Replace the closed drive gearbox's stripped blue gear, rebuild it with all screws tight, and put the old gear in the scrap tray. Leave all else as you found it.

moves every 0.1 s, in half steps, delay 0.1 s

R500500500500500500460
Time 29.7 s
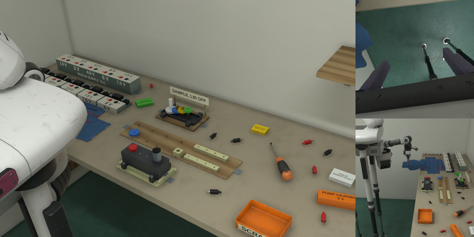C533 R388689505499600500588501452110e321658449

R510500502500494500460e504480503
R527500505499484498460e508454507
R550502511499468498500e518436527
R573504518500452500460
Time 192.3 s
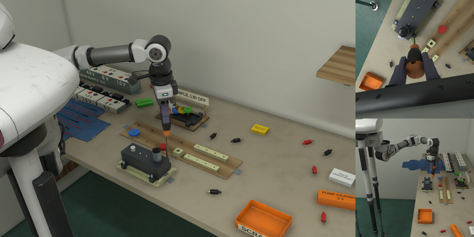C533 R480678511500600500490500600031e391633518

R497500495499624498500
R496500495499624498500e496504500
R496500495501624497500e496494497
R494498496502622499500
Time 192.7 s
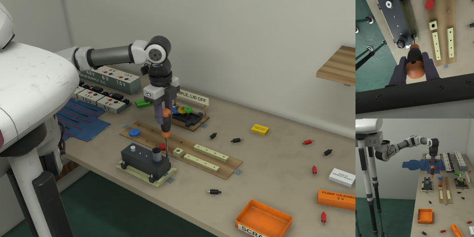C533 R480678510500600500572500569031e390634518

R494498496500622500500e498506501
R495502498500624500500e492490497
R494504501500624500500
R495502503499624498500e494512501
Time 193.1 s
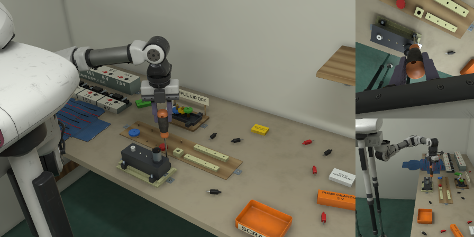C533 R479678509500600500599500488031e389633518

R495504504499614498500e492496497
R496508502
R499510498502504499500
R502508499500452500500
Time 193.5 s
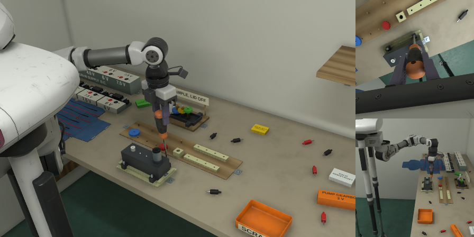C533 R478679510500600500566500425031e388633518

R504506498498418501500
R505506497499394503500
R506506499501382502500
R506506499499378503500
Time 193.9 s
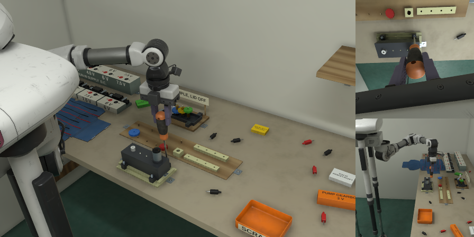C533 R478680509500600500594500467031e388630517

R505506502498376501500e505478496
R505506502499376503500
R506506504499376503500
R504506505499376503500
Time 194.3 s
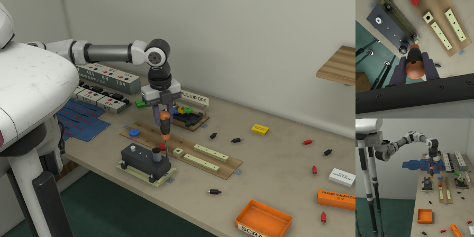C533 R480680510500600500585500553031e389623516

R503506505500374500500
R501506506500374500500e501496497
R501506506499376503500e501506502
R499506507498376501500e501508502
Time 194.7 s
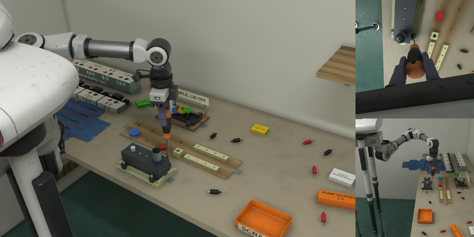C533 R480680511500600500511500599031e389618514

R498506505500376500500e494504501
R495506504500376500500e495498498
R495506504498376501500e494508501
R495506503498376501500e495500498
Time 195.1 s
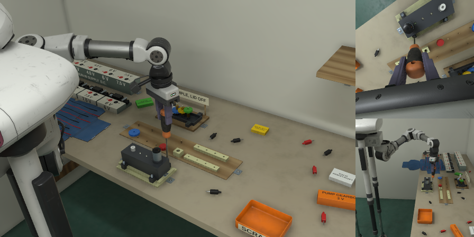C533 R480680512500600500430500571031e389618514

R494506501501376502500e494494496
R493506499501376502500e492510502
R495506498498376501500e492512502
R495504498498376501500e494494496
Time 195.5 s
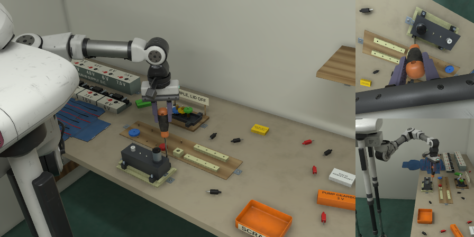C533 R479679512500600501401500490031e388618514

R496504495500384500500e496504500
R498504496500424500500
hold
hold
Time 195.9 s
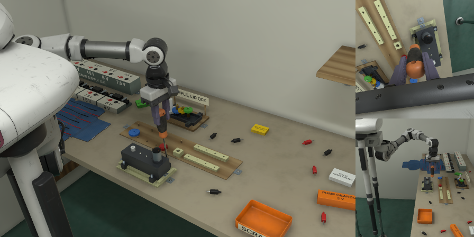C533 R478679512500600500435500424031e387618513

R500504500500500500500
R500502500500508500500
R501492502500550500500
R504482505499596498500e503532512
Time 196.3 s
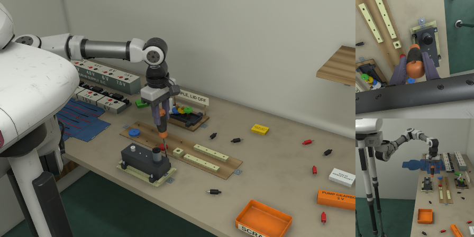C533 R478679512500600500435500424031e387618513

R506486504499618498500
R505498502501622497500
R507502501502624499500
R508500498502624499500
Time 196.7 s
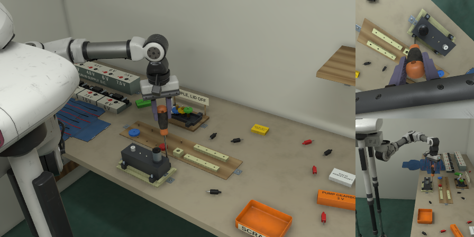C533 R479677512500600500400500490031e388625516

R507500496499622498500
R505500496499622498500
R503500496499624498500e511536508
R505500496502624499500e506512504
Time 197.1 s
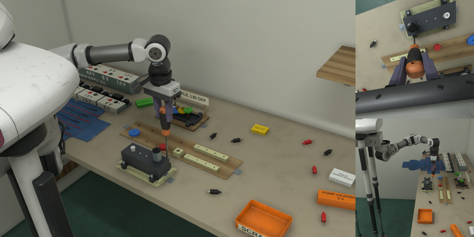C533 R480677512500600500430500572031e390631518

R502500495502624499500e502494499
R501498493499624498500
R498500492499622498500e500502500
R497500495499622498500e496490497
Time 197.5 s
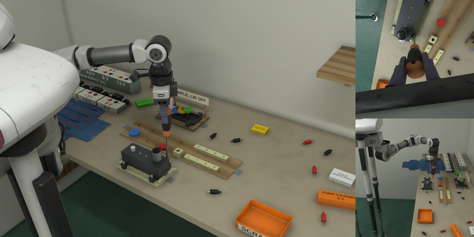C533 R480677511500600500513500599031e391633518

R496500495502624499500
R496498495500624500500e496508502
R496500495500624500500e495492498
R495500498499622498500
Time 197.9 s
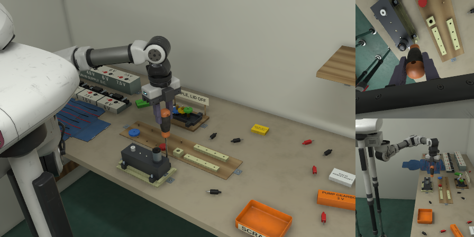C533 R480677509500600500586500552031e390634518

R493500499499622498500e494512501
R494502501500624500500e490494498
R495504503502624499500
R495504503501614497500
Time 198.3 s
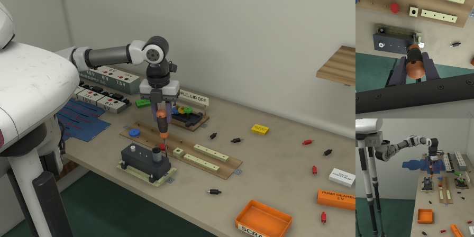C533 R478678509500600500594500466031e389633518

R496508502500564500500
R498510501500504500500
R502510499501452502500
R504508498501418502500
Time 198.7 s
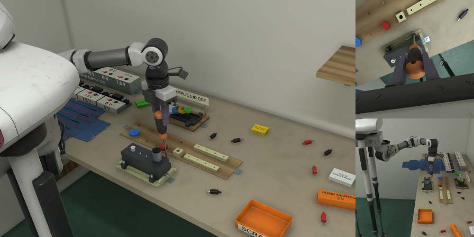C533 R478680510500600500571500430031e388635518

R505506497501394502500
R506506499499380503500
R507506501499376503500
R507506501499376503500
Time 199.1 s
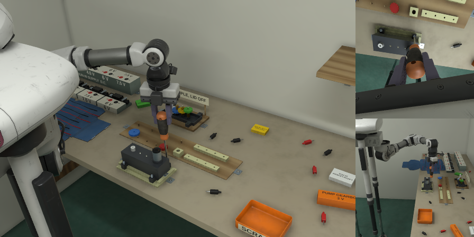C533 R479679509500600500599500488031e389631517

R505506502501376502500
R504506505501374502500e500480496
R503506505500374500500
R503506505499376503500
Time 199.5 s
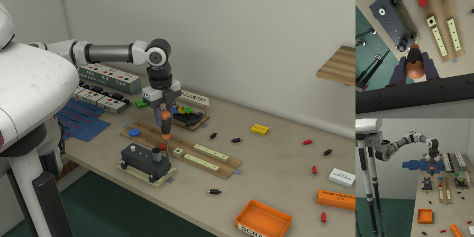C533 R480679510500600500571500570031e389625516

R503506505499376503500
R501508506499374503500
R498506505500374500500e498492496
R496506506500376500500e496504500
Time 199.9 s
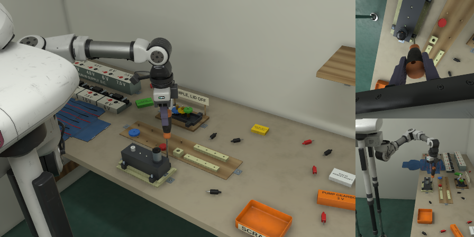C533 R480679511500600500490500599031e390618514

R496506506498376501500e495496498
R495506504498374501500e496504500
R494506501501374502500
R494506501501376502500e494508501
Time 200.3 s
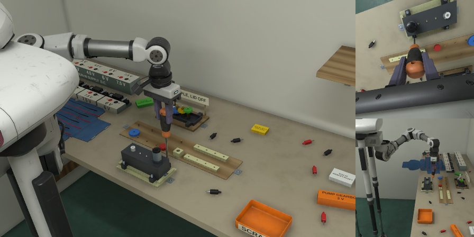C533 R480679512500600500416500554031e389618514

R494506501498376501500e494506501
R495506498498374501500e495500498
R494506496498374501500e495500498
R496504495501384502500e495510503
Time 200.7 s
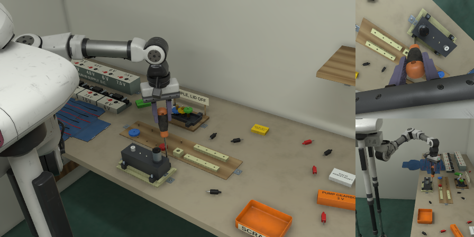C533 R478679512500600500405500468031e387617513

R496504497498426501500
R500504500500470500500
R500504500
hold
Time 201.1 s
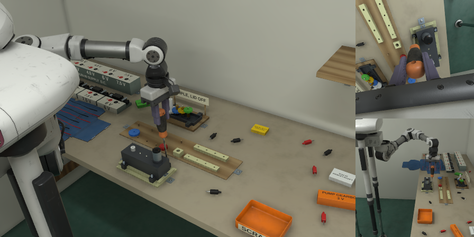C533 R478679512500600500436500423031e387618513

R500502500500508500500
R503492501500550500500
R504482505500594500500
R506484504499618498500
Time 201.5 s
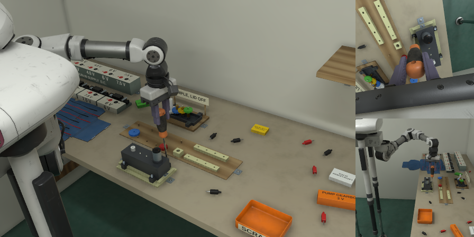C533 R478679512500600500426500432031e387619514

R505496502499622498500e507544514
R507504501499624498500
R506502499501624497500
R505500497502622499500
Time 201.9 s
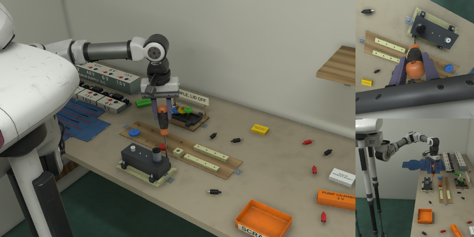C533 R479677512500600500401500513031e388627516

R505498496502622499500
R505500496499624498500
R505500496499624498500e506512504
R502500495499622498500e504498500
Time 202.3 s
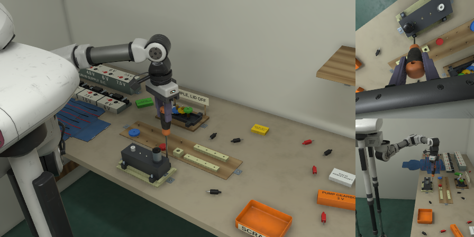C533 R480677511500600500458500591031e390633518

R501498493502622499500
R498500492502624499500e500502500
R497500495499624498500e496490497
R496500495499624498500
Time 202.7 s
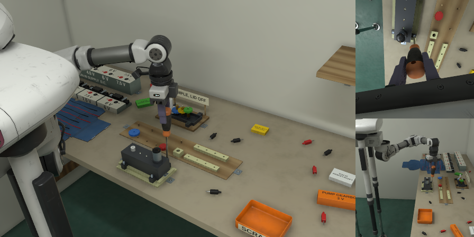C533 R480677510500600501535499594031e391633518

R496500495499624498500e498508501
R494500496500622500500e495494498
R495500498500622500500
R493500499502624499500e498512501
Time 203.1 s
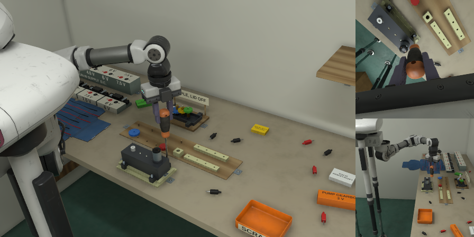C533 R479677509500600500595500532031e390633518

R494502501501624497500e492496497
R495504503500624500500
R495504503500614500500
R498508501
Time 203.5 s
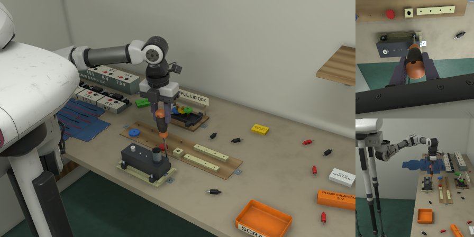C533 R478678509500600500584500446031e389633518

R498510501500504500500
R502510499500452500500
R504508498501418502500
R505506497501394502500
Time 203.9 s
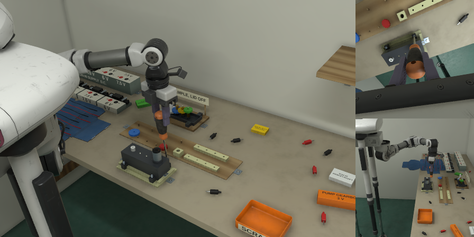C533 R478679509500600500576500435031e388636518

R506506499501382502500
R507506501499376503500
R505506502499374503500
R505506502501374502500
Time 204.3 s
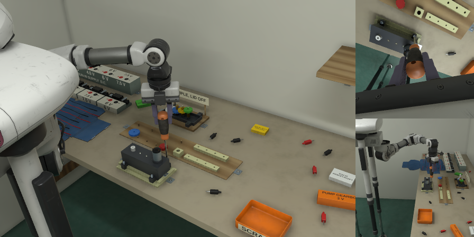C533 R479679509500600500599500510031e389630517

R504506503501376502500e502476495
R504506505499376503500
R504506507499376503500
R501506506499374503500
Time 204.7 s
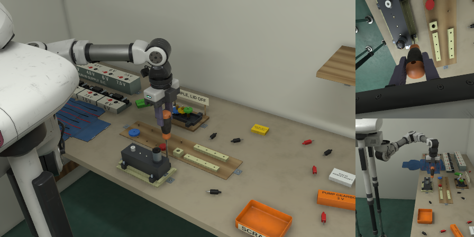C533 R480679510500600500554500584031e389624516

R498506505501374502500
R498506505501376502500e496494497
R496506506499376503500e496508502
R496506506498374501500e496504500
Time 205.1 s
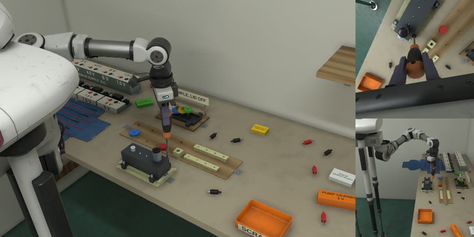C533 R480679511500600501458499591031e389618514

R495506504498374501500e493502499
R494506501501376502500e495498498
R494506501501376502500e494506501
R494506501498376501500
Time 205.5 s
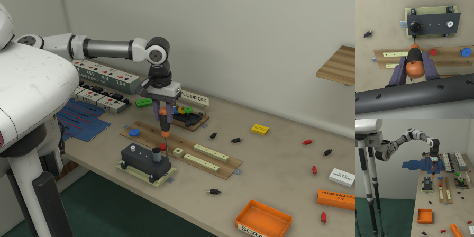C533 R479679512500600500406500534031e388618514

R493506499498374501500e494494496
R494504496499374503500e495510503
R496504495499380503500e495512503
R496504497498402501500
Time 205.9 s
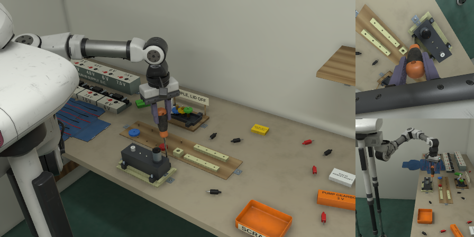C533 R478679512500600500415500447031e387618513

R498504496500430500500
R499504498501462502500
hold
R500504500500496500500
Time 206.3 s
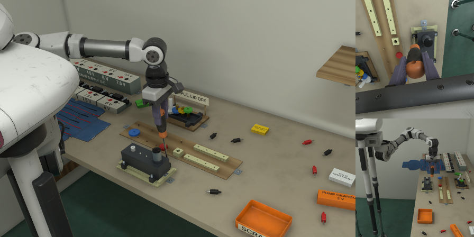C533 R477679511500600500453500412031e387615512

hold
hold
R500492500500500500508
R503480501501502502500
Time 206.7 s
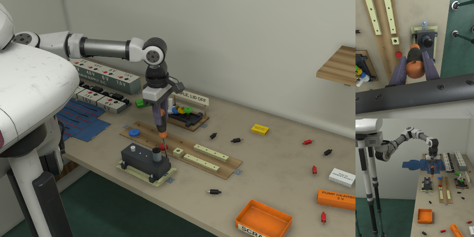C533 R477679511500600500455500411031e387615512

R516476510503508505500
R532482520504518507500
R541494542506536508500
R541502562508550507500
